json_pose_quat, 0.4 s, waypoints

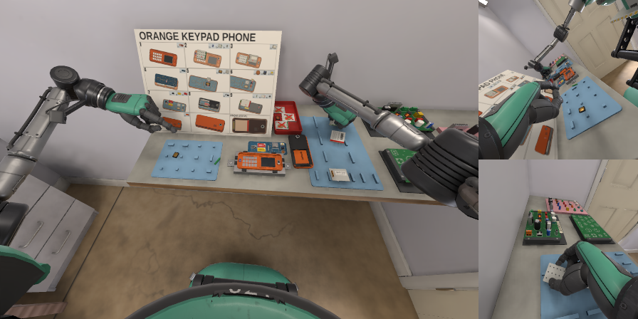R 640 -303 20, 39 -25 -89, -44 -90 6, 17, tips 15 25 125, 15 68 126, 6 44 67, -10 41 59, -21 40 54. L 482 279 73, 2 -41 -91, 1 91 -41, 0, tips 33 -78 95, 29 -110 122, 6 -40 64, -9 -38 59, -22 -38 55. Base. Head 5 46. Camera 133 7 430, 59 6 -80, 8 -100 -1
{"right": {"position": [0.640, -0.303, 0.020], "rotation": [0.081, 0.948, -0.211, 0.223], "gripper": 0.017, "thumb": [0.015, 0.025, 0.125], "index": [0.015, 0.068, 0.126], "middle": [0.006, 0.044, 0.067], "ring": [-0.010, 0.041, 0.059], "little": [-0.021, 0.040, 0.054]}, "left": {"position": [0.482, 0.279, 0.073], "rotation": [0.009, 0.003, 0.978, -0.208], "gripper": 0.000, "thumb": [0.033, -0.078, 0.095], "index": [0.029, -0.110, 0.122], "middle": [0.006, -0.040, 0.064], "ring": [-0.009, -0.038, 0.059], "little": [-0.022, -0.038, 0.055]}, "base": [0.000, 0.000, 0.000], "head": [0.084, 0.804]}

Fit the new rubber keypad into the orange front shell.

{"right": {"position": [0.640, -0.304, 0.023], "rotation": [0.082, 0.948, -0.211, 0.221], "gripper": 0.002, "thumb": [0.015, 0.032, 0.124], "index": [0.015, 0.063, 0.125], "middle": [0.006, 0.044, 0.069], "ring": [-0.010, 0.042, 0.061], "little": [-0.021, 0.040, 0.055]}, "left": {"position": [0.483, 0.279, 0.072]}}
